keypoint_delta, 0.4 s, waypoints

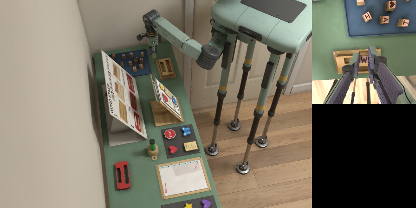R -84 1398 1466, -1 100 0, -11 0 99, 15. Base. Camera 2316, -4 79 62, 100 5 0

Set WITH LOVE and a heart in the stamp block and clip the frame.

R542503512503500505500500494 B500500500
